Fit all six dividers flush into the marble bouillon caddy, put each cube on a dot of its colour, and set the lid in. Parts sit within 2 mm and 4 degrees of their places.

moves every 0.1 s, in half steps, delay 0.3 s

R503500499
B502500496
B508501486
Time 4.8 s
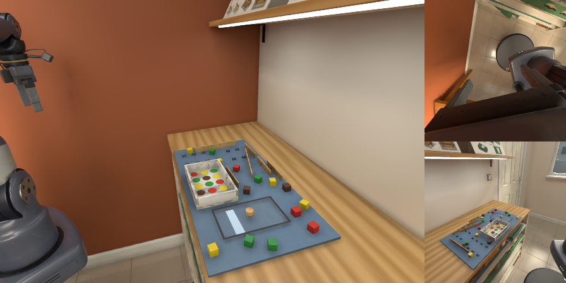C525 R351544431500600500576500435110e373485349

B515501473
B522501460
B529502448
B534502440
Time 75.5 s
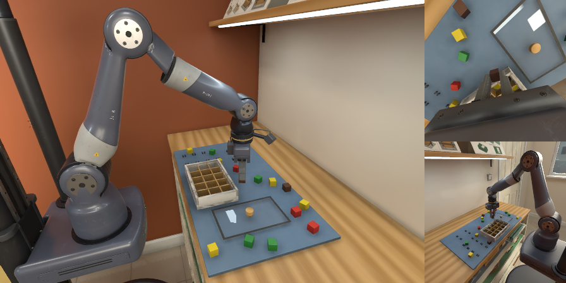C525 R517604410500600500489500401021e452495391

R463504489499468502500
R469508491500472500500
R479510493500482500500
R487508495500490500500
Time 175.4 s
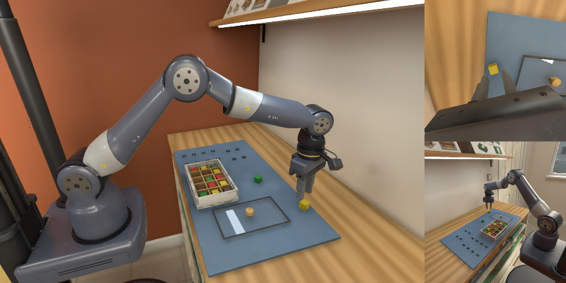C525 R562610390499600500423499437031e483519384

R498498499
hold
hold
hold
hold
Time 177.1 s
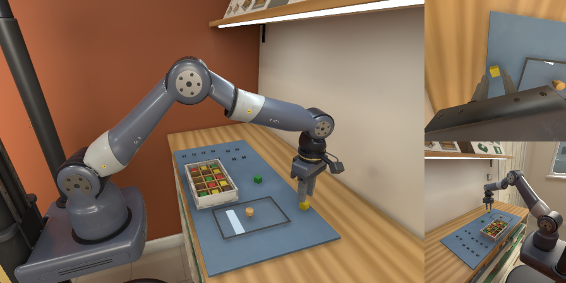C525 R562612390500600500423500436031e484520384

R498514499
R498504499
hold
hold
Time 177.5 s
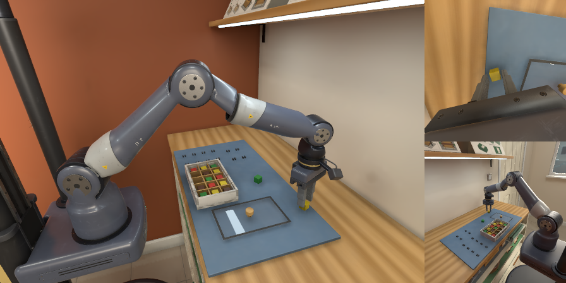C525 R562617390500600500422500437031e485522384

hold
R498498499500500500489
hold
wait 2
R496486501
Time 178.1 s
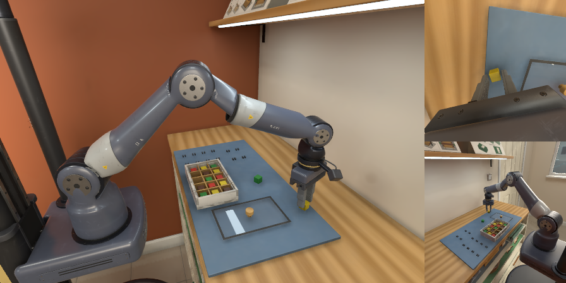C525 R562617390500600500422500437026e485522384

R493462502500498500500
R476442509500490500500
R452436517500480500500
R429446526500472500500
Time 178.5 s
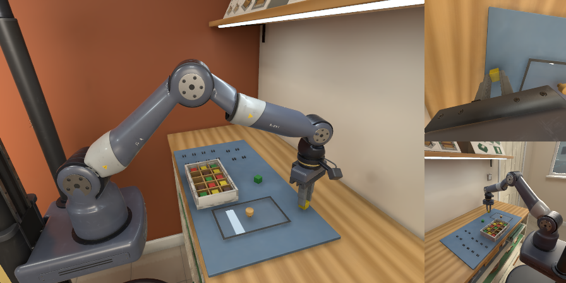C525 R562615390500600500422500437021e485522384

R417468530500468500500
R412486533500466500500
R410496532500464500500
R411498530502464501500
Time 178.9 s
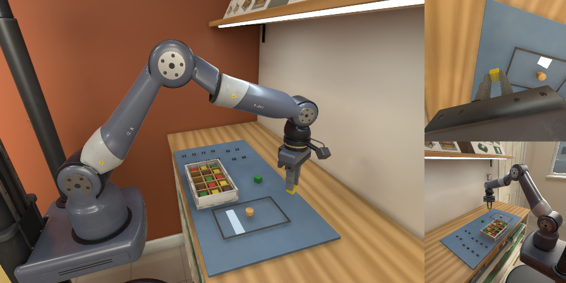C525 R550603394500600500434500425021e475511385

R413498531501464503500
R410498532499464502500
R412500533500466500500
R413498531500466500500
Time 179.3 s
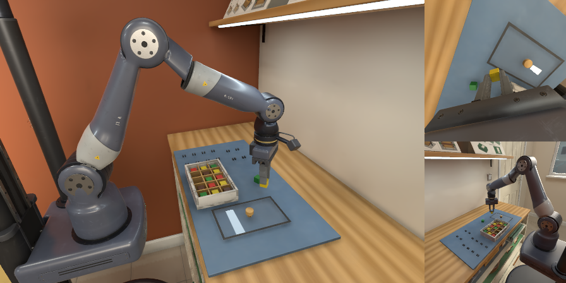C525 R531602401500600500456500410021e462500388

R411498530500464500500
R413498531501466503500
R413500531501466503500
R415500530500466500500
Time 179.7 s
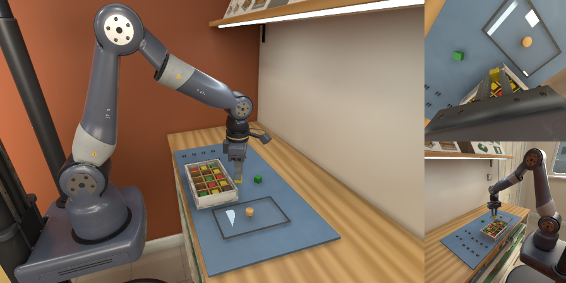C525 R512602408501600500482500402021e448493389

R420500529500468500500
R428502526499470502500
R440504521501476503500
R456506516502482501500
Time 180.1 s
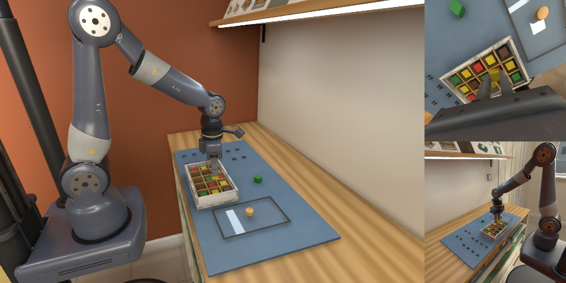C525 R493602415501600500508500400021e436488390

R471508509500488500500
R483508505500494500500
hold
hold
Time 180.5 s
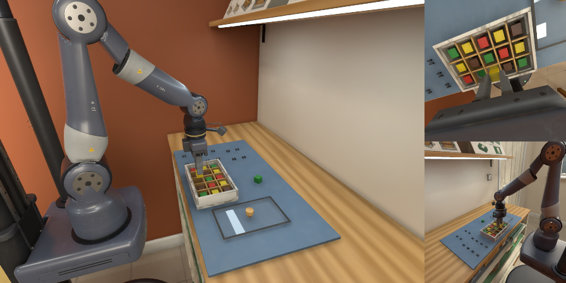C525 R481604420500600500525500403021e428487389

hold
hold
R501500498
hold
R501500498
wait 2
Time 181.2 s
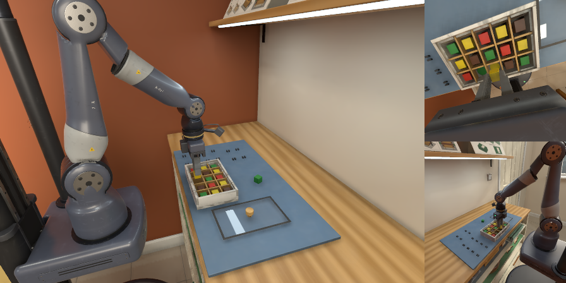C525 R480605420500600500526500403021e428487389

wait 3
R500518500
R500534500500498500500
R500532500
R500524500
R498516499
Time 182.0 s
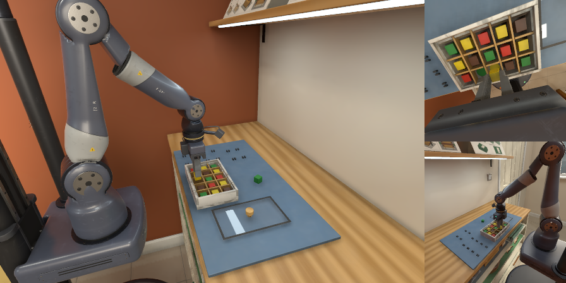C525 R480607420500600500526500404021e429487390

R498510499
hold
hold
R501500498500500500510
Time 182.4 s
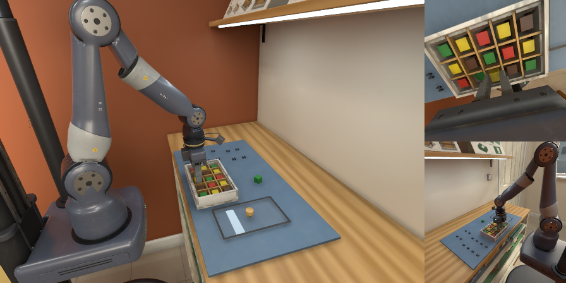C525 R480612420500600500527500404021e434488393

hold
hold
R500500500
R500496500
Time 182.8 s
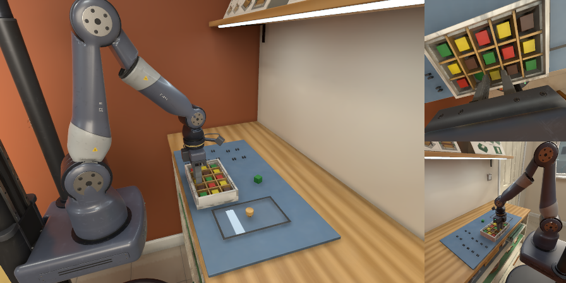C525 R480613420500600500527500404031e434488393

R504480499
R513464500500496500500
R544472503500488500500
R578488508500480500500
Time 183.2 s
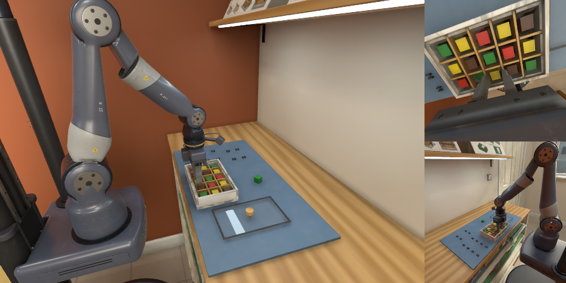C525 R480612420500600500527500404031e434488393

R592498509500478500500
R596500510500476500500
R594500510500476500500
R596500510500476500500
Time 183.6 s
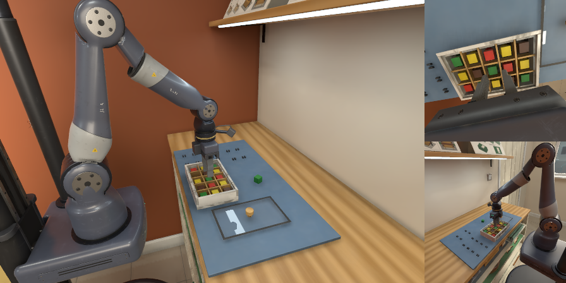C525 R492607422500600500537500407031e436489393

R595498508500476500500
R592498509501476498500
R586500509501478498500
R574502507501482498500
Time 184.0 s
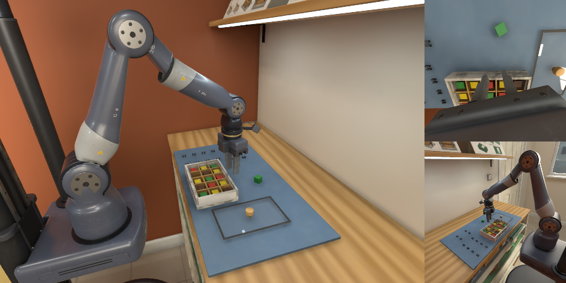C525 R513607424499600500553500415031e451495397

R552508503501488498500
R534514501500492500500
R515518501500496500500
R504518499
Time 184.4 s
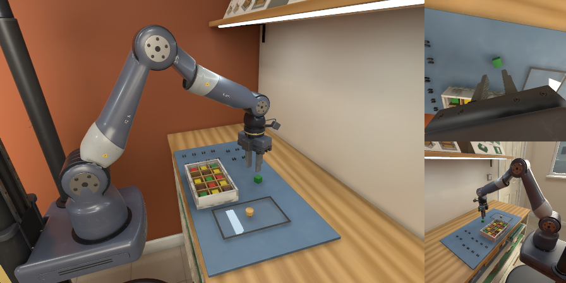C525 R531607426500600500566500425031e463503399

R498510499
hold
hold
hold
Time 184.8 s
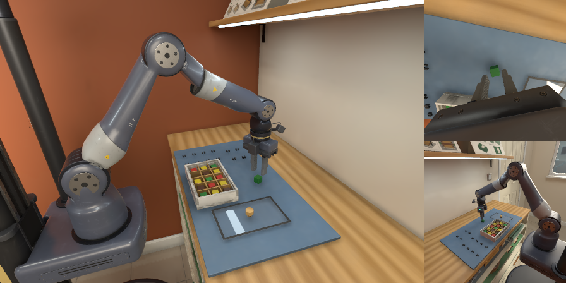C525 R534611426499600500568500426031e467507401

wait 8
R496514499
R496530499501502498500
R498528499
R498514499
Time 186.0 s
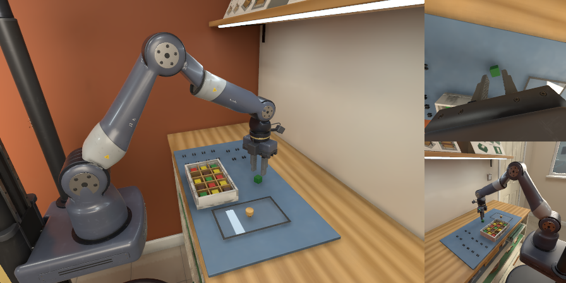C525 R534612427500600500568500426031e467507401

hold
hold
hold
R499498497500500500488
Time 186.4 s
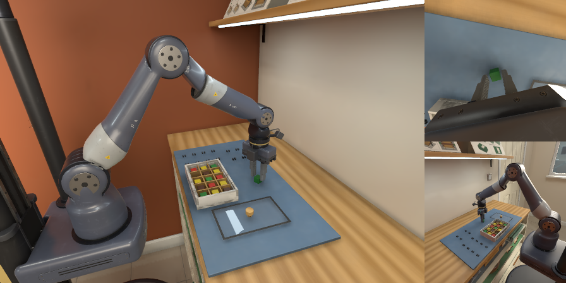C525 R533617427500600500567500426031e469509401

hold
hold
hold
R498486499
R494464500500502500500
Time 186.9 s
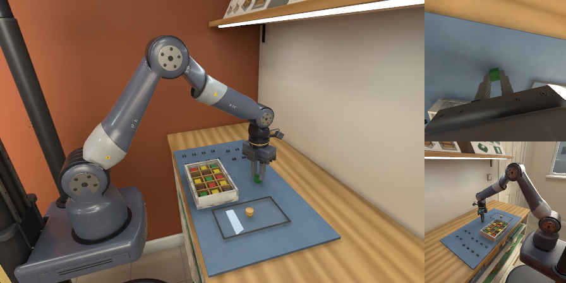C525 R533617426500600500567500426022e469509401

R477446500500506500500
R451438502500512500500
R427446504500516500500
R412468503500520500500
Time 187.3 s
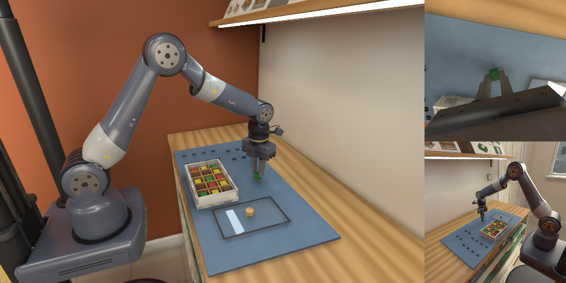C525 R533612427500600500566500425021e468507401

R403486504500522500500
R401494504500522500500
R401496504499522502500
R403498504501522503500
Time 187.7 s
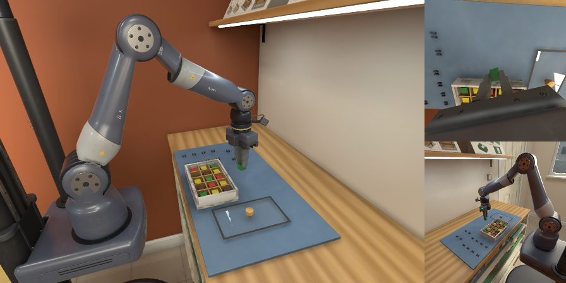C525 R516603428501600500556500417021e454497398

R408500504502522501500
R416502504500520500500
R427502504500516500500
R442504501499514502500
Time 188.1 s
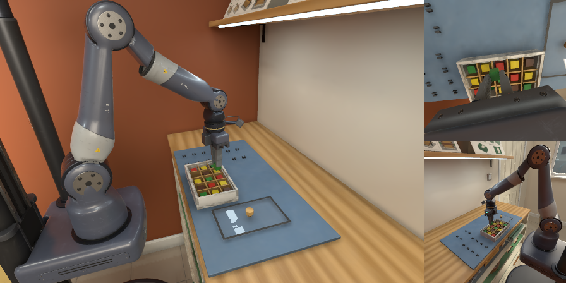C525 R495602429500600500541500409021e440491396

R458506500501510503500
R470510500502506501500
R483508500500504500500
hold
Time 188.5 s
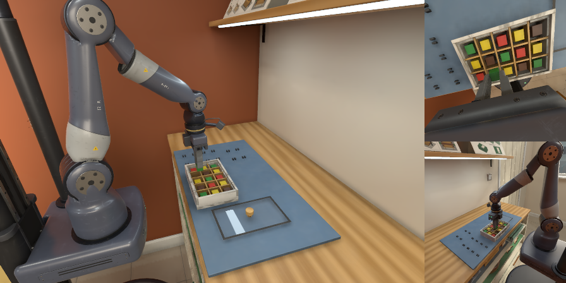C525 R480603429500600500529500404021e430487393

hold
hold
hold
hold
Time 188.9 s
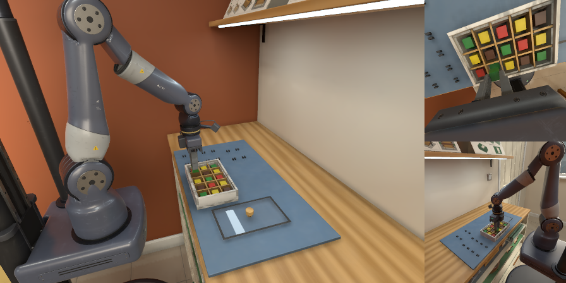C525 R477605430500600500527500404021e429487393

R501500498
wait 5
R500516500
R500532500
R498532499
R498524499
R498516499
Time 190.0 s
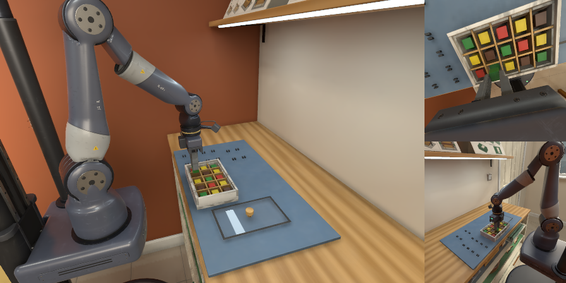C525 R477606430500600500527500404021e430487393

R498508499
R499504497
hold
R501500498
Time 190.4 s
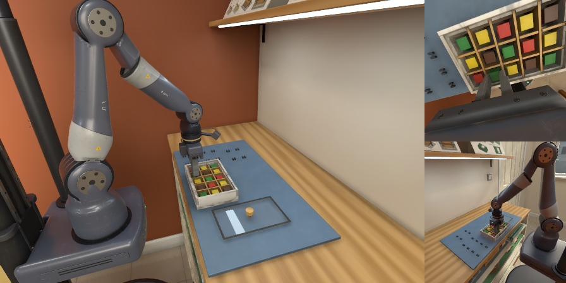C525 R477612430500600500527500404021e434489396

hold
R501500498500500500515
hold
hold
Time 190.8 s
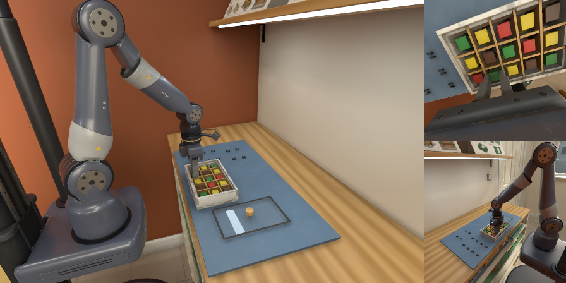C525 R477613430500600500527500404021e434489397

hold
R500496500
R501478496500502500500
R505462491500508500500
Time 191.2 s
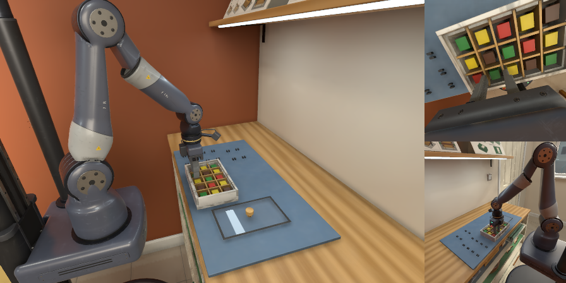C525 R477613430500600500527500404036e434489397

R516470478500520500500
R528488468500530500500
R535498461500534500500
R533500461500536500500
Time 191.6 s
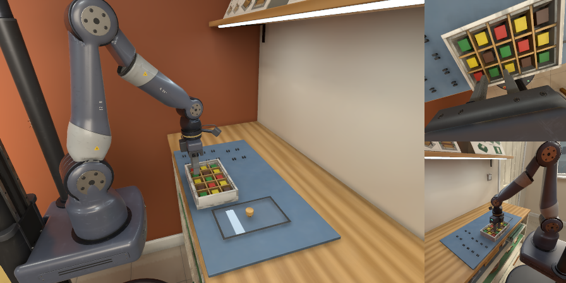C525 R478607429500600500523500403036e431488394

R533500461500536500500
R533498461500536500500
R533498461501536498500
R533500461501534498500
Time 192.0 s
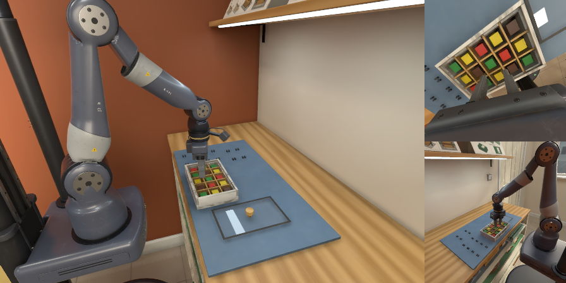C525 R485607421500600500497500400036e433488392

R533500461498536499500
R533500461498536499500
R532498463500534500500
R533498461500534500500
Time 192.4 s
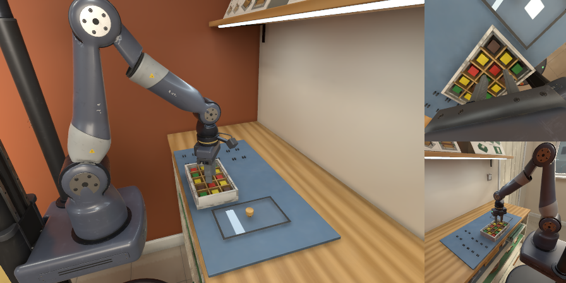C525 R493607412500600501470501405036e436489390

R535500461500536500500
R532500463500536500500
R532500463498534499500
R533500461498534499500
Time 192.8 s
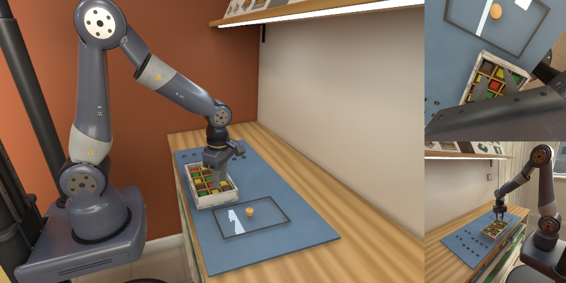C525 R500607404500600500445500416036e440490388

R533500461500536500500
R533500461501536498500
R533500461501536498500
R532502463500536500500
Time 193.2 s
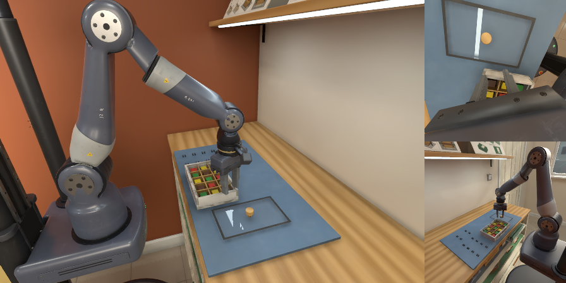C525 R508607396499600500425500434036e445491385

R532504463500534500500
R530506464498532499500
R523506472498524499500
R514508484500516500500
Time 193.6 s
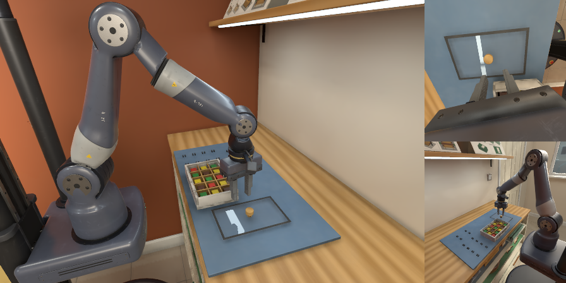C525 R515607387500600500410500457036e450493383

R507506492
hold
hold
hold
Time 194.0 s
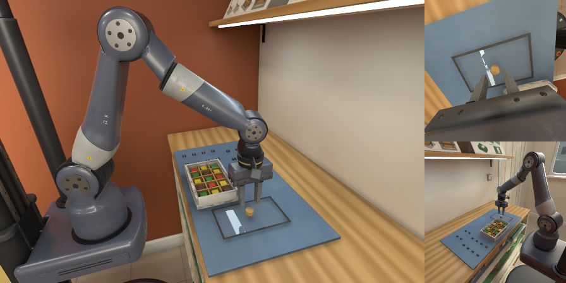C525 R520609382500600500404500472036e455496380

hold
hold
R497498501
hold
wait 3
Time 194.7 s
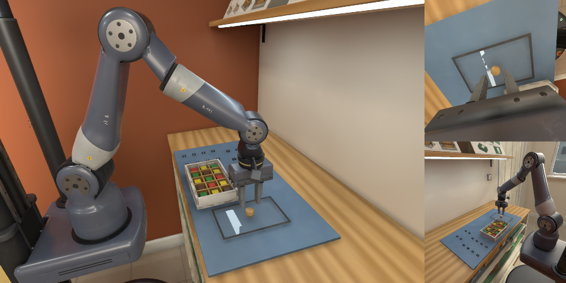C525 R520609382500600500404500472036e455496380

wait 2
R499524497500502500500
R499548497
R498546499
R498532499
R498520499
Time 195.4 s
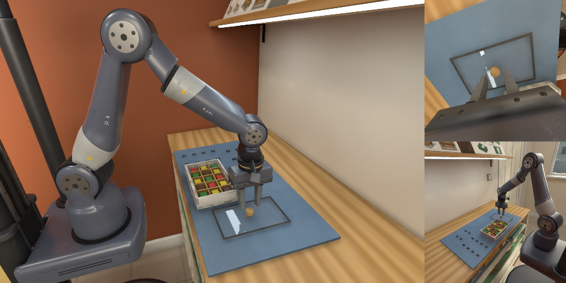C525 R519613382500600500404500473036e456496380

R499512497
hold
R498500499
hold
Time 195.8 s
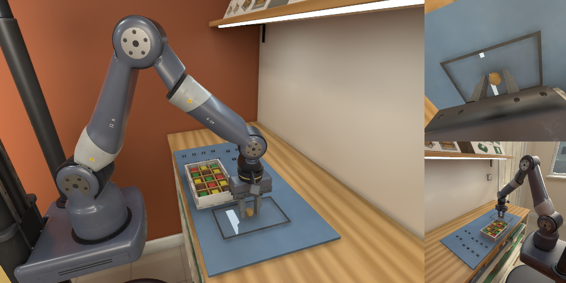C525 R519620382500600500404500473036e461499380

hold
R498500499500502500479
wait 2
R500500500
hold
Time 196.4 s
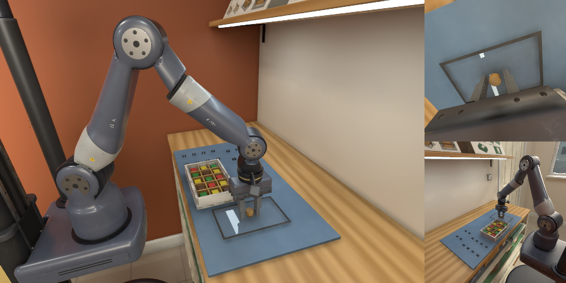C525 R519620382500600500404500474032e462500380

hold
R500486500500498500490
R500462500
R494440506501492498500
R485428518501480498500
